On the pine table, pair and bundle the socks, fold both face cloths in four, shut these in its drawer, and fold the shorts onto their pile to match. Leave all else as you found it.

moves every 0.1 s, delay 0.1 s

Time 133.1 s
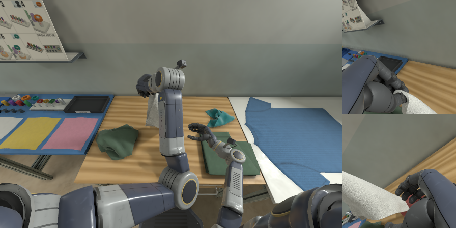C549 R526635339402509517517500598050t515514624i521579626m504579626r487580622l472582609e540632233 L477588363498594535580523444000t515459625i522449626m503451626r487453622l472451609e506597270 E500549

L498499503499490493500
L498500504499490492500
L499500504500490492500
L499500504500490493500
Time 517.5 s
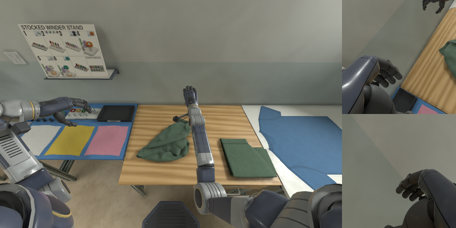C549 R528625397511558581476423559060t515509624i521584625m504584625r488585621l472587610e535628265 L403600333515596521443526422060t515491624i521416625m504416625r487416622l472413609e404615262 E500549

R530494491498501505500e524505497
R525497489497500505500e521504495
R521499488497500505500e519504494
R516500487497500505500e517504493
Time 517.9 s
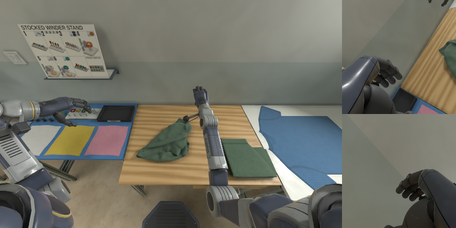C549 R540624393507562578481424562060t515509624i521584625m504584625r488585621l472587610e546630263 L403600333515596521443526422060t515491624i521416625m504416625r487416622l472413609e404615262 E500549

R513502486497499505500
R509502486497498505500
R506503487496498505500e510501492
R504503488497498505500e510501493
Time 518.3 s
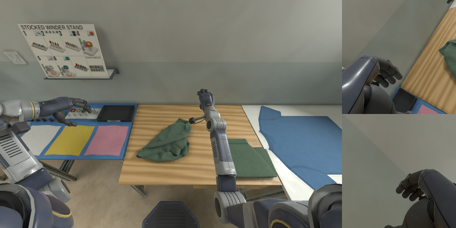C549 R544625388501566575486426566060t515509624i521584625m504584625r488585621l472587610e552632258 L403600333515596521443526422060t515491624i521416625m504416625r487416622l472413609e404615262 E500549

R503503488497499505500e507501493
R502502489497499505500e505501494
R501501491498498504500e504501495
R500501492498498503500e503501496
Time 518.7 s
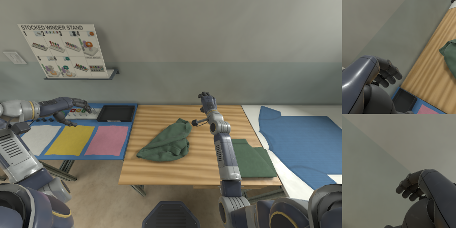C549 R545626383494570572490428569060t515509624i521584625m504584625r488585621l472587610e555632255 L403600333515596521443526422060t515491624i521416625m504416625r487416622l472413609e404615262 E500549

R500501494499499502500e502500497
R501500496e502500498
R500500497499500501500
hold
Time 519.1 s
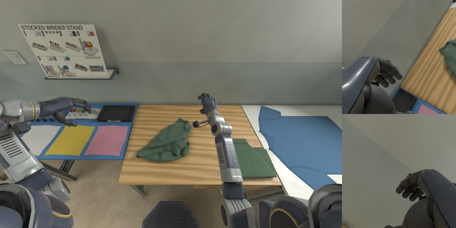C549 R544627381492571570491429570060t515509624i521584625m504584625r488585621l472587610e556633253 L403600333515596521443526422060t515491624i521416625m504416625r487416622l472413609e404615262 E500549

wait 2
R502500499
R502504499e500504501 L501503499e500503501
R501509499e500510501 L501509499e500509501
R500515499e500516501 L501515499e500516501
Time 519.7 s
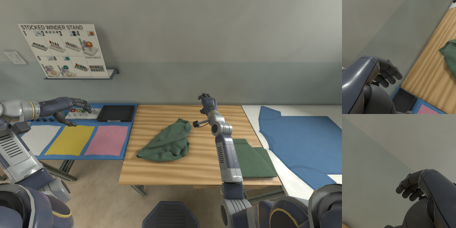C549 R545627381491571570491430570060t515509624i521584625m504584625r488585621l472587610e556633253 L403600333515597521443526422060t515491624i521416625m504416625r487416622l472413609e404615262 E500549

R501520499e500519500 L501519499e500520501
R501524499e500521499 L501524499e502522499
R501524499e501520499 L501523499e502522499
R501520499e501520500 L501520498e500520500
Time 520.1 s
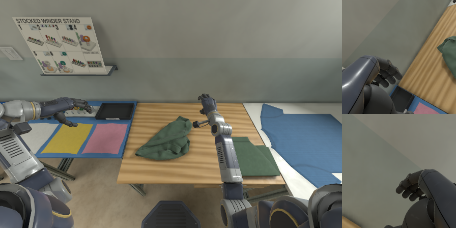C549 R544628381491571570491430571060t515509624i521584625m504584625r488585621l472587610e556633253 L403601333515596521443526422060t515491624i521416625m504416625r487416622l472413609e404616262 E500549

R501518498e500520501 L501519498e500519501
R501519498e500520501 L501519498e500520501
R500520499e500520501 L501519499e500520501
R501520499e500520501 L501519499e500519501
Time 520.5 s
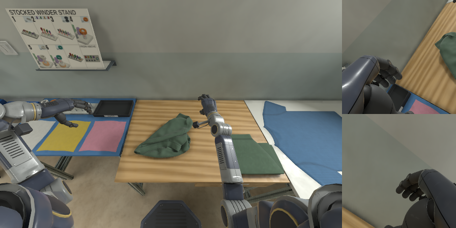C549 R544629381491571570491430571060t515509624i521584625m504584625r488585621l472587610e556633252 L403601333515596521443526422060t515491624i521416625m504416625r487416622l472413609e405616262 E500549

R501519499e500520501 L501519499e500519500
R501519499e500520501 L501519499e499519500
R501518499e500520501 L501518499e499519501
R501519499e501520501 L501519499e500519501
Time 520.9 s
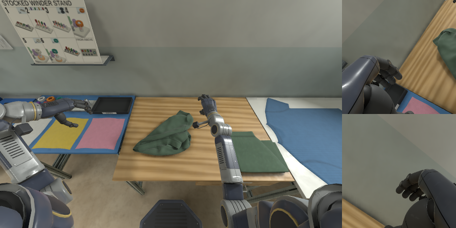C549 R544629381491571570491430571060t515509624i521584625m504584625r488585621l472587610e556633252 L403601333515596521443526422060t515491624i521416625m504416625r487416622l472413609e404616262 E500549

R501519499e501520501 L501519499e500519501
R501519499e500520501 L501519499e500520501
R500519499e500520501 L501519499e499519501
R500516499e500520502 L501516499e498518502
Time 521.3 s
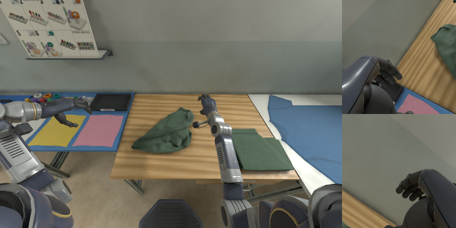C549 R544629381491571570491430571060t515509624i521584625m504584625r488585621l472587610e556634253 L403601333515596521443526422060t515491624i521416625m504416625r487416622l472413609e404617262 E500549

R501510499e500517503 L501510498e497514503
R501504499e500509502 L501504498
L501500499
hold
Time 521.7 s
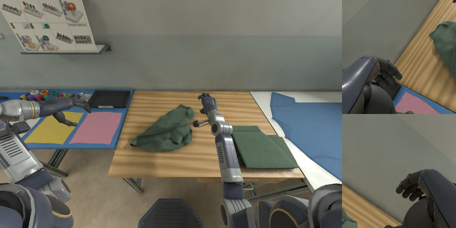C549 R544627381491571570491430570060t515509624i521584625m504584625r488585621l472587610e556633253 L403599333515596521444526422060t515491624i521416625m504416625r487416622l472413609e404615263 E500549

hold
hold
R498502493499500500500t500504500i500497500m500497500r500497500l500499500 L504505498t500498500i500502500m500502500r500502500l500502500e501503493
R494503486498500500500t500505500m500499500r500495500l500495500 L508510496501500499500t500494500m500501500l500503500e503507486
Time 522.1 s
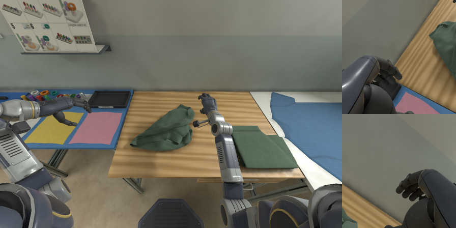C549 R544627381491571570491430571060t515509624i521584625m504584625r488585621l472587610e556633253 L403600333515596521443526422060t515491624i521416625m504416625r487416622l472413609e404615263 E500549

R490504476497501499500t501516499i500492500m500496500 L513517493502500498500t500498500m500502500e513514484
R487506468495501499500t500503500i500498500m500499500 L517524491502500498500
R485507464493501500500t501513498i500492499m500494499 L520528490502500499500
R484508463493501500500t500494500i500501500m500499500 L521528491503500499500
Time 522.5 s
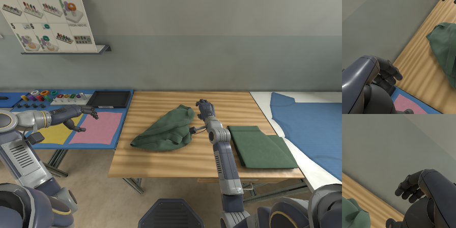C549 R539630369493576565491435575045t515519624i521579625m504581625r488580621l472582610e554633245 L410609331517596524444529422055t515488624i521418625m504418625r487417622l472416609e409621256 E500549

R484508463493501499500 L521529491503500498500
R484508463493500499500 L520529491503500498500
R483508463493500500500 L520529491503500498500
R483508463493501500500 L521529491502500498500
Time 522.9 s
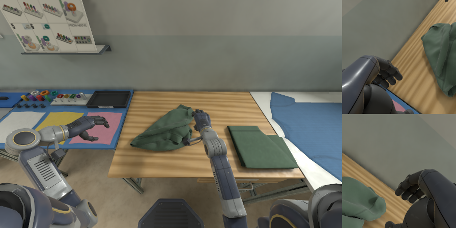C549 R532634352494582557492443582049t515515624i521579625m504580625r488580621l472582610e553633232 L419622327520594528445535424055t515488624i521418625m504418625r487418622l472416609e425630249 E500549

R484508463493501499500 L521529491502500498500
R484508463493501499500 L520528491503500498500
R484507464494501500500 L519527491503500498500
R485507467494501500500 L518526491502500499500
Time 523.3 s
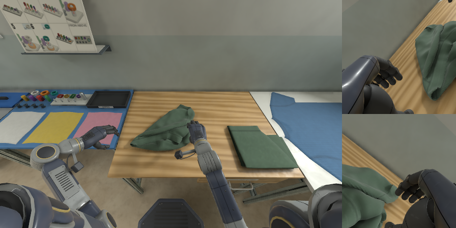C549 R524637336496588548493452587050t515514624i521579625m504580625r488580621l472582610e554630220 L428635324523592532446540425055t515488624i521418625m504418625r487418622l472416609e443633242 E500549

R488506474495500499500 L514520493502500499500
R492504483497500499500 L509513496
R496501492 L505506498
R499500497499500500500
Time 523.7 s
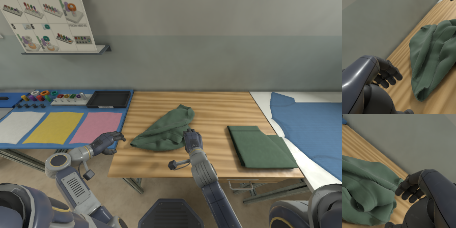C549 R520640326497590543493457590050t515514624i521579625m504580625r488580621l472582610e555627212 L433643322524591534447542426055t515488624i521418625m504418625r487418622l472416609e455633238 E500549

R500500499 L500500499
hold
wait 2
R500500499
R499501499
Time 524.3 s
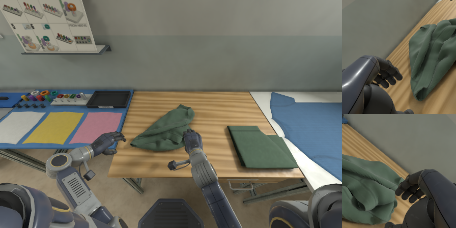C549 R520640326497591542493458590050t515514624i521579625m504580625r488580621l472582610e555627212 L433644322524591534447542426055t515488624i521418625m504418625r487418622l472416609e455633238 E500549

hold
hold
hold
L503502501502498499500
L506505503503496498500
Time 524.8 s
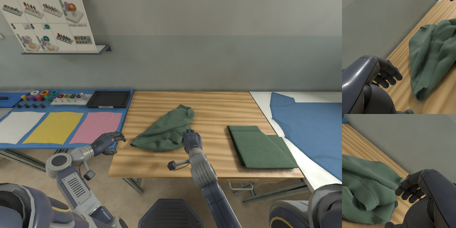C549 R519640326497591542493458590050t515514624i521579625m504580625r488580621l472582610e555627212 L433644322524591534447542426055t515488624i521418625m504418625r487418622l472416609e455633238 E500549

L510509505505493497500
L513512508507491497500
L514513509508490496500
L514513509509489496500
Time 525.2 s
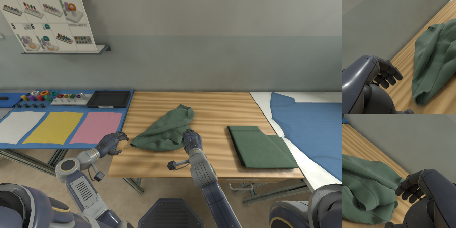C549 R519640326497591542493458590050t515514624i521579625m504580625r488580621l472582610e555627212 L437647325524587543456549425055t515488624i521418625m504418625r487418622l472416609e464631235 E500549

L512512509509488496500
L510512508509489496500
L508511508508490497500
L506511508507491497500
